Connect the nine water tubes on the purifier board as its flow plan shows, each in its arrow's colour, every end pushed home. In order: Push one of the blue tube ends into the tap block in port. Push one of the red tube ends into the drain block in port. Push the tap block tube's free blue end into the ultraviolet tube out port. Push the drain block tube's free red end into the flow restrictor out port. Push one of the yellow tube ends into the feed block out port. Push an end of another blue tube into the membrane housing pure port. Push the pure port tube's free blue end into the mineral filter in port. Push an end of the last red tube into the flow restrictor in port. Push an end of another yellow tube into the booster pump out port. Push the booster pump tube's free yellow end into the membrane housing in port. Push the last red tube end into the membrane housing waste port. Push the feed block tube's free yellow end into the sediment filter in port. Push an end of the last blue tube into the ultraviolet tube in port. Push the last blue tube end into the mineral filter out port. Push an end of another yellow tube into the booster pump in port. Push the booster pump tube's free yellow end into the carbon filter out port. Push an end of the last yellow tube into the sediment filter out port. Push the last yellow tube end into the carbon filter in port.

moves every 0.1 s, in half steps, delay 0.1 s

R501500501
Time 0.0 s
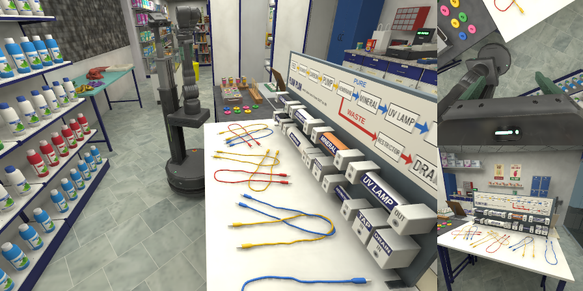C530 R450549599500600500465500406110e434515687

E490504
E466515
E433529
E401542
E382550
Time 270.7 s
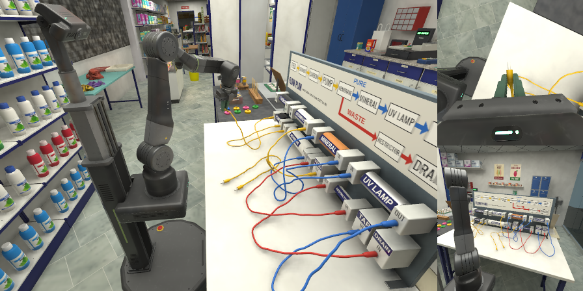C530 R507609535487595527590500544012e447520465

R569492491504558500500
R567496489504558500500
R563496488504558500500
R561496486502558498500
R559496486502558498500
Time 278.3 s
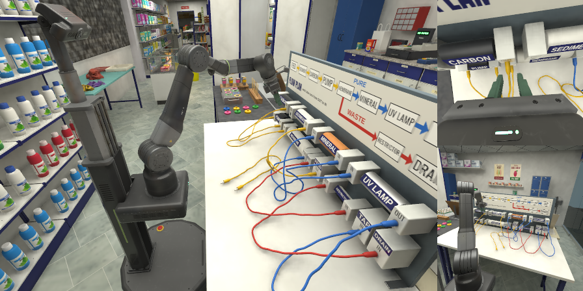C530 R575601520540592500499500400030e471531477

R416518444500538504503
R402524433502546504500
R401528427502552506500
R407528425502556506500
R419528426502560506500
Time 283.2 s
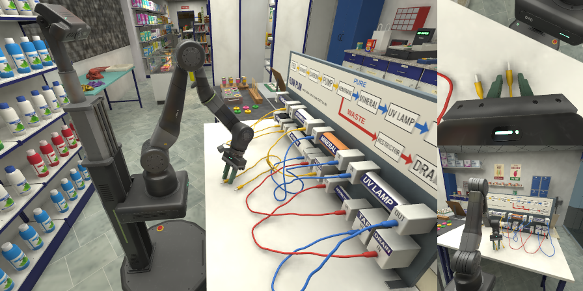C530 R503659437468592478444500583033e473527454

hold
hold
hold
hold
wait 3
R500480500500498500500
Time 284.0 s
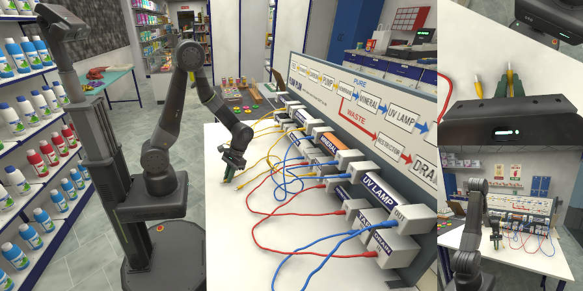C530 R503659437468592478443500582012e473527454

R502456506500494500500
R503432520500480498500
R506418536500466500500
R509412551500454500500
R512412557500448500500
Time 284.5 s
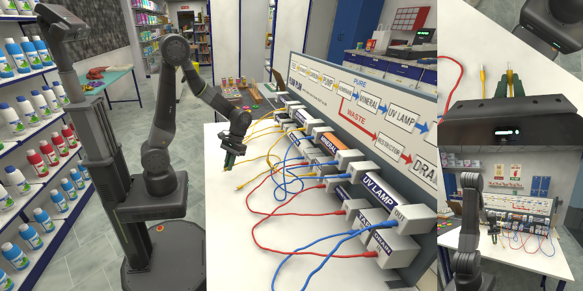C530 R505638446477592470422501562012e456520454

R514416557500446502500
R516422555500446502500
R520430554502444500500
R525438550502444500500
R529448546500446500500
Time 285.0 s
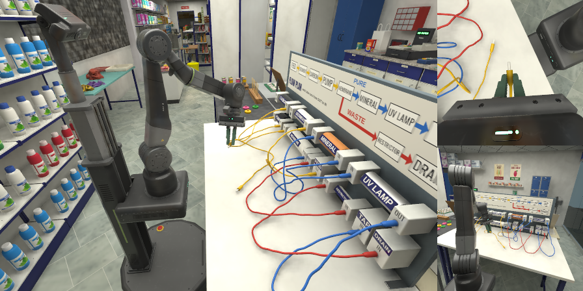C530 R510620460493592463402500518012e442517452

R533456544500446500500
R535462543500446500500
R537468539500446500500
R539472539500444500500
R539472539500444500500
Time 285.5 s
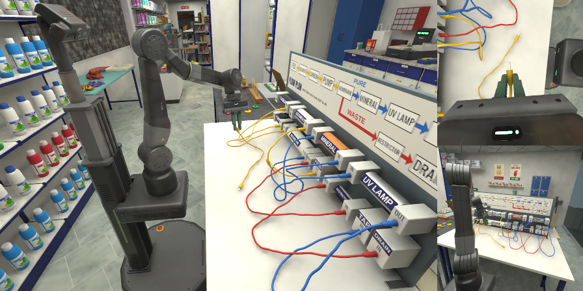C530 R521609473515592464408500461012e440516453

R537472541500446500500
R537472541502446500500
R537472541502444500500
R543474543502444500500
R567486549502444500500
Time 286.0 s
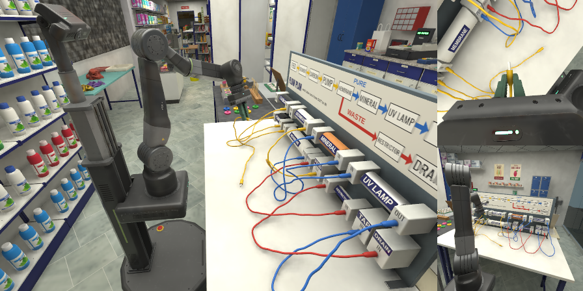C530 R533602485530593477440500420012e440517454

R590500554502444502500
R602508555500444502500
R604510555502442502500
R604510555502442502500
R603512551502446502500
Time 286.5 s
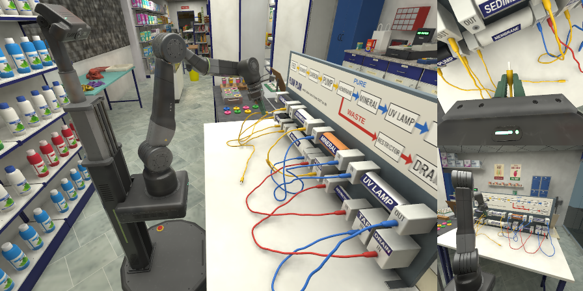C530 R562604501535594496491500400012e458522465

R591518540502460502500
R574524525500476502500
R551522512500488500500
R530516502
R514508499
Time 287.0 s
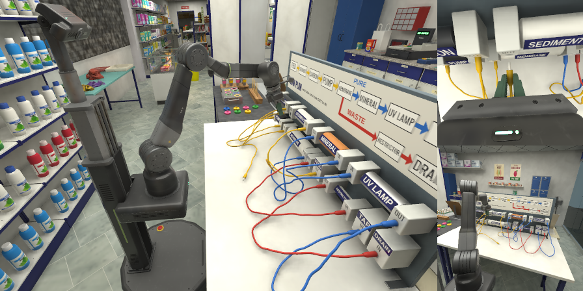C530 R577609506534594502507500400012e474531472

R506504498
hold
hold
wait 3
R498498496
hold
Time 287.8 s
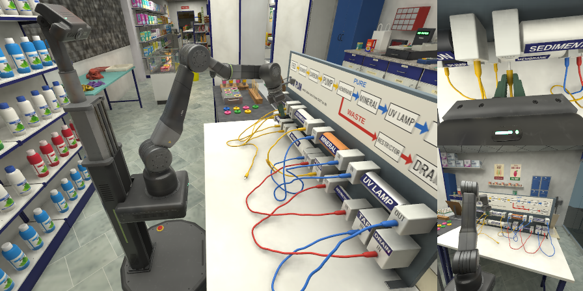C530 R578610506534594502507500400012e475531472

hold
R496498498
hold
R498496498
R506496498500500502500
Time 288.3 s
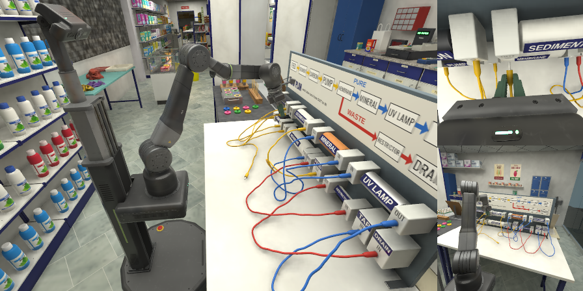C530 R578610505534594502507500400012e475531472

R512498497500500504500
R514500497
R514498499500500502500
R514498499500500502500
R516500499500500502500
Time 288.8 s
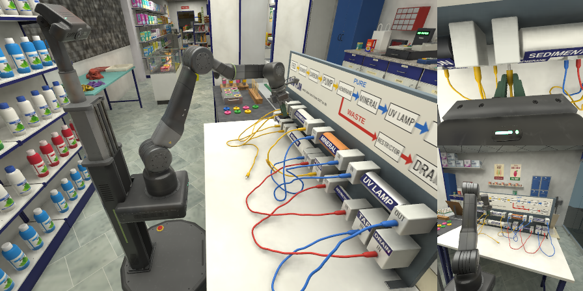C530 R581610506530595502507500400012e479534473

R520500499500500498500
R524502500
R522502498500500494500
R528502498
R534502498503500492500
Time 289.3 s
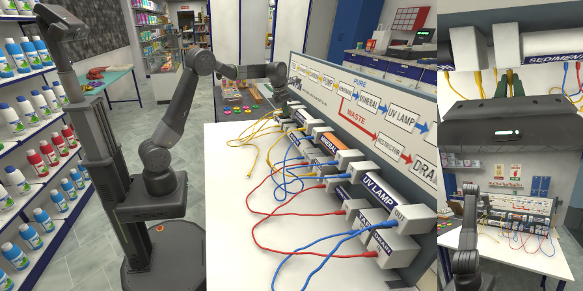C530 R583610506530595502507500400012e482536474

R538504499
R538504499
hold
hold
R526502498
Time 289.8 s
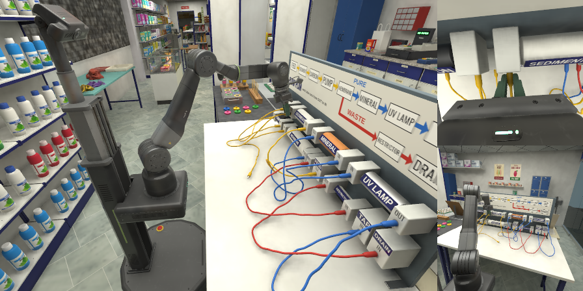C530 R585610506530595502507500400012e483537474

R518502497
R510502497501500492500
R502500496
R494500496
hold
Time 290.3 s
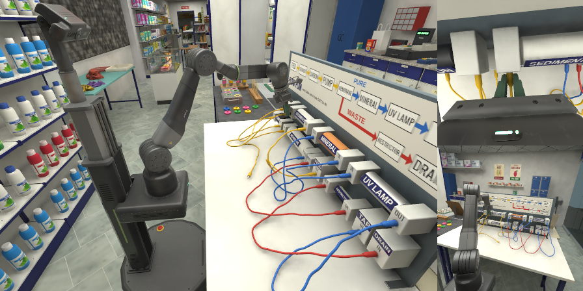C530 R585610506532595503508500400012e481535473

hold
hold
R494498496498500500518
hold
hold
hold
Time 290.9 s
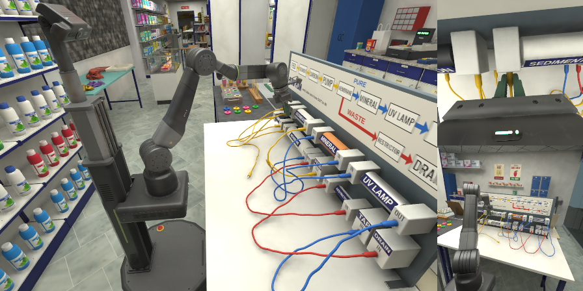C530 R585610506532595502508500400016e480535473

hold
hold
R496488500
R488466497
R482452497
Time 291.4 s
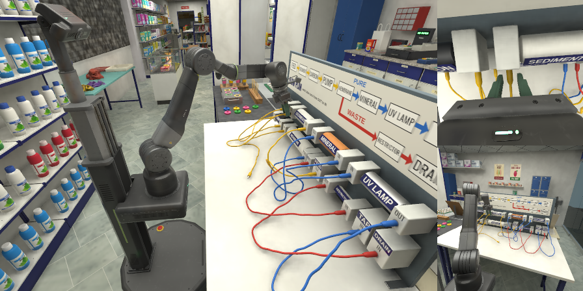C530 R583605505532595502508499400030e479534473

R482454497
R488468499
R492482499
R494492498
hold
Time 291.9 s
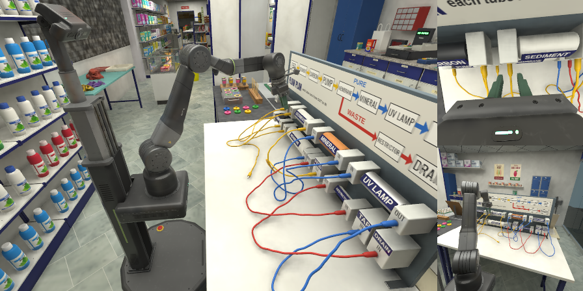C530 R580600505532595502508499400030e476532472

R498498498
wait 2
R479502491500506500500
R453506483500512500500
R424510475502520500500
R402514467502526502503
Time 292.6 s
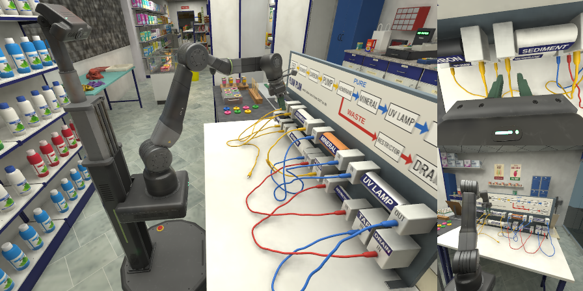C530 R574601503532595500501500400030e468527468

R386518462500530502500
R381520458500534504500
R381524452502540504500
R387528448502548504500
R401530447502554504500
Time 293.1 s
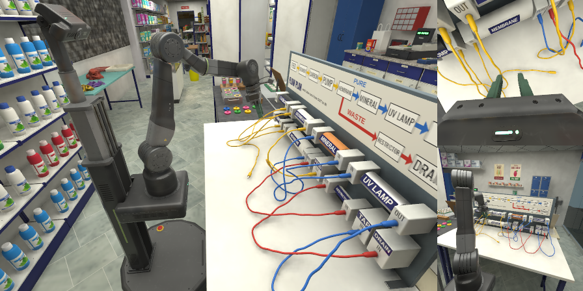C530 R539608490528595490463501407033e447518458

R421532446502558504500
R447534448502560506500
R469532450502562504500
R485532453502562504500
R495530456504562502500
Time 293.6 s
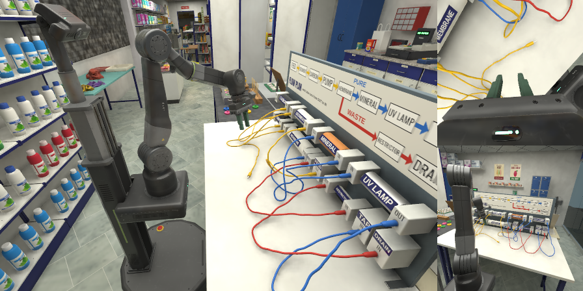C530 R526617476515597479418500442033e444517455

R499530456504560502500
R499532456504560502500
R499532458504560500500
R501530458502560500500
R503532456502560500500
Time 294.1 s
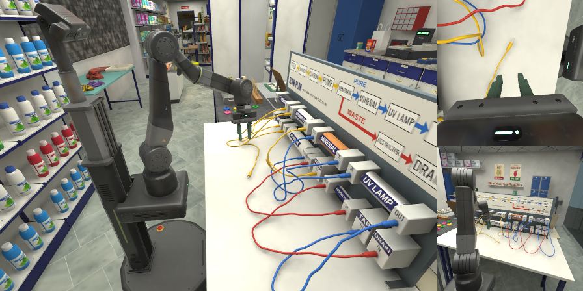C530 R526626465501597478400500497033e452519456

R509534457504558500500
R515534455504558498500
R517536453504556498500
R515542453504550498500
R509546455502542498500
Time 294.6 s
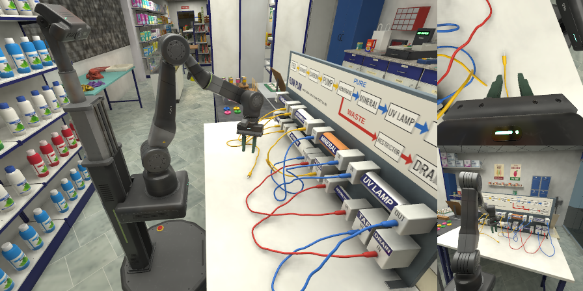C530 R530637452491598484413500549033e463522454

R498540466500526498500
R493530481
R493518491
R494508494
R496502498
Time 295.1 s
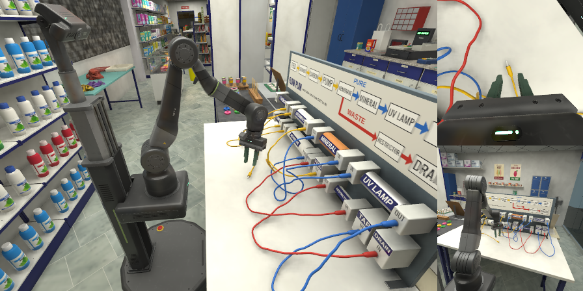C530 R530644447489598486419500559033e468524453

R498500500
hold
hold
hold
R498508498496494502500
R498518498492488505500
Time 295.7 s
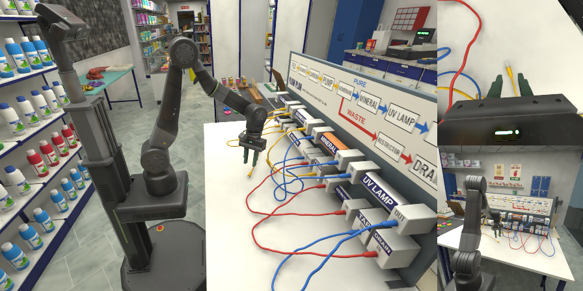C530 R530644447490598485419500558033e469524454

R500530500485480509500
R500538500481476511500
R500542498483478509500
R498542498487482507500
R498536498
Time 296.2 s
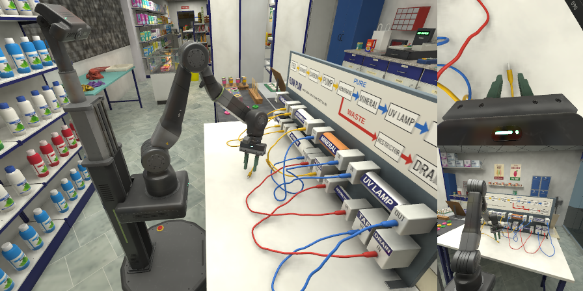C530 R530656446485594468409500541033e479531460

R498526500498498500500
R498512500
R498504500
hold
R500500500500500500467
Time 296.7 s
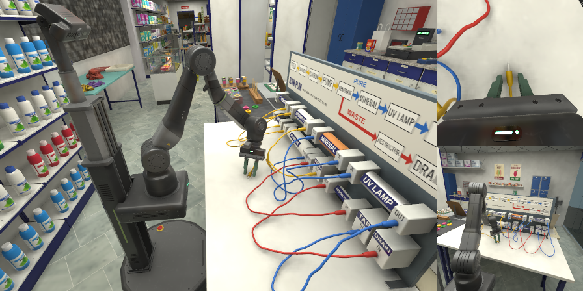C530 R530659446485593467408500540033e481532462

hold
hold
hold
hold
hold
R498500498
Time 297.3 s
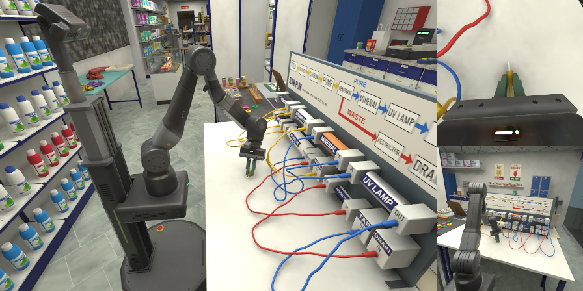C530 R530659446486593467408500540012e482532462

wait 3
R496478500
R494454504500496500500
R483430521500484500500
R471414536500470500500
R463406548500462500500
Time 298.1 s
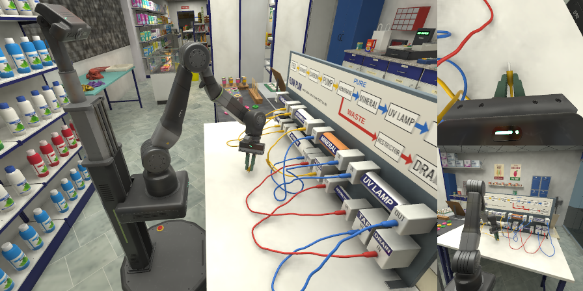C530 R528648450489593466405500532012e468525460

R458408553500458500500
R458410557500456500500
R460410559500454502500
R467412568500452502500
R477418579500450500500
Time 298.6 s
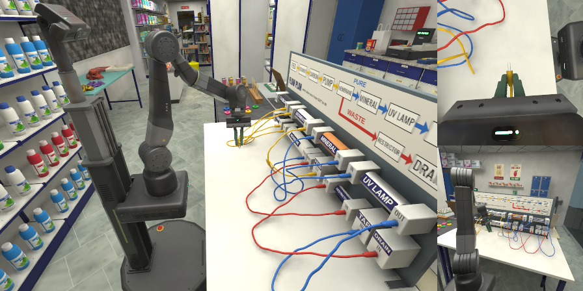C530 R517622466504593464401500490012e443517454

R492430590500448500500
R507442599500448502500
R523454606500448502500
R533464610502450500500
R537470611502450500500
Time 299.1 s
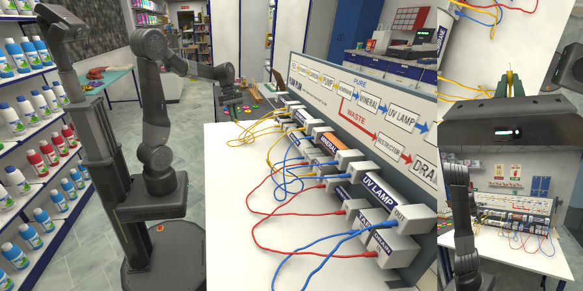C530 R519604496522593471420500440012e440517458

R537472611502450500500
R536472613500450500500
R536472613500450500500
R536472611502452500500
R539474609504452500500
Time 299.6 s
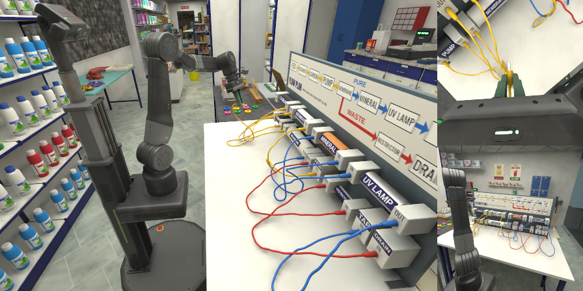C530 R529597527532593484457499410012e448522473

R553488602508456499500
R572504595514462497500
R588520586520466499500
R597528577522470500500
R599532573524474500500
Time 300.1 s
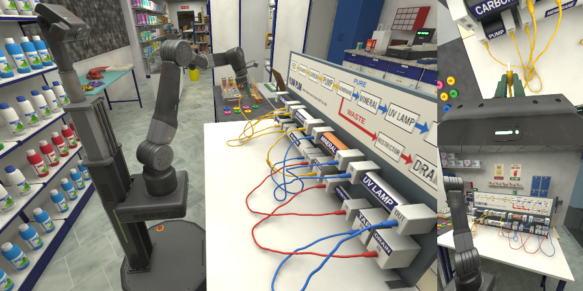C530 R550599554535593508492512401012e462532487

R596534569524476502500
R586534554520482501500
R574532537514488501500
R551524520
R532518506
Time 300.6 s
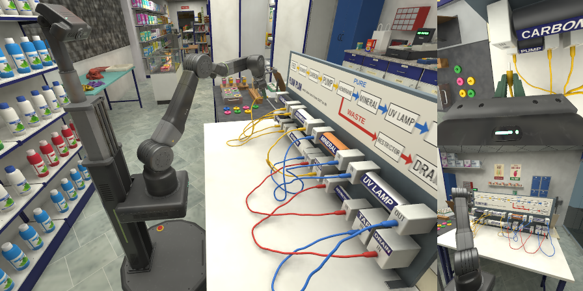C530 R571608568531592526507525404012e479547497

R516510501
R508504499
R502500498
hold
hold
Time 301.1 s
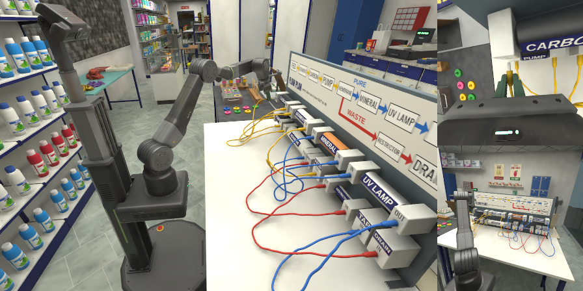C530 R574610568531591526506526404012e481549498

R506498496500500498500
R512498497
R514498497
R514498499
R514498499502498502500
R514498499
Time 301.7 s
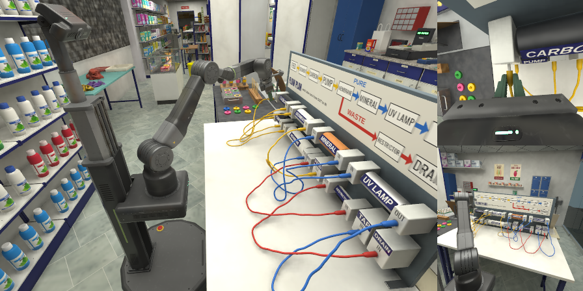C530 R577610568530591527507526404012e484552499

R518500499500500498500
R522500500500502494500
R524500500
R528500500502502494500
R532502500
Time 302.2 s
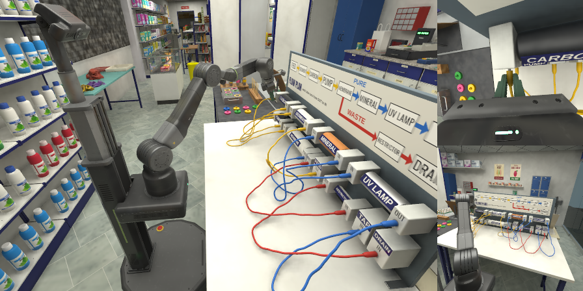C530 R579610568530592526507525403012e486555501

R536502499
hold
R528502498
hold
R526502498
R520502499
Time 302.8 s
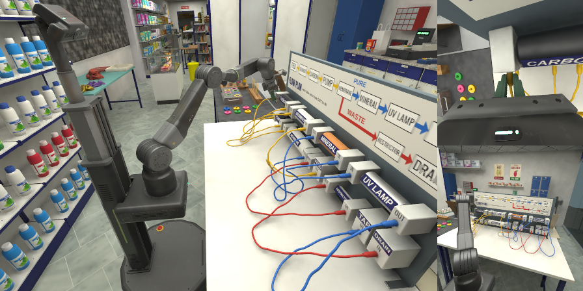C530 R581610568530592526507525404012e487556501

R510500499
R502500498
R496500496
R496498496500500496500
hold
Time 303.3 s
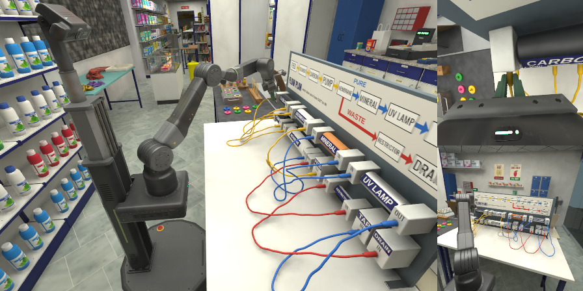C530 R581610568532591527507526404012e485553500

hold
R498498496498502500518
hold
hold
hold
